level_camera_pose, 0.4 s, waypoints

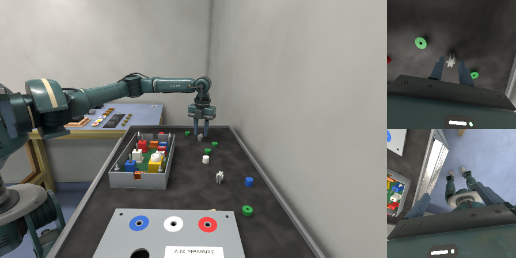R -386 156 313, 0 100 0, -71 0 -70, 110. L 43 336 808, 0 100 2, 93 0 -37, 33. Base. Camera 1457, 1 37 93, 100 -3 0
R403539328500600500429500430110 L511584452500600502593500463033 B500500500

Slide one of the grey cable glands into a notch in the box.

L511587452500600501593500463034
